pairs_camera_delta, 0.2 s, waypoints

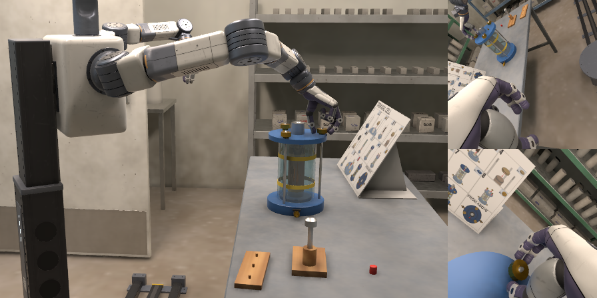R 296 -59 1694, -1 97 22, 100 -1 6, 34, tips 16 22 124, 24 70 125, 6 72 125, -10 41 58, -22 40 53. L -148 -281 2271, 0 97 23, -37 -21 90, 39, tips 15 -20 125, 23 -73 125, 7 -74 125, -10 -40 66, -21 -39 59. Base. Camera 577, 0 -97 -23

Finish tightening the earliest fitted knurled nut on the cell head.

R: position x=+0 y=+0 z=+1 rotation rx=+0.2 ry=-24.1 rz=-5.8 grip=-7 thumb thumb_x=-2 thumb_y=+4 thumb_z=+0 index index_x=+0 index_y=-4 index_z=+0 middle middle_x=+0 middle_y=-5 middle_z=+0 ring ring_x=+0 ring_y=+0 ring_z=+8 little little_x=+1 little_y=+0 little_z=+7 | L: position x=+0 y=+0 z=+1 grip=-1 thumb thumb_x=+0 thumb_y=+0 thumb_z=+0 index index_x=+0 index_y=+0 index_z=+0 middle middle_x=+0 middle_y=+0 middle_z=+0 ring ring_x=+0 ring_y=+0 ring_z=+0 little little_x=+0 little_y=+0 little_z=-1 | base forward=+0 left=+0 turn_left=+0.0
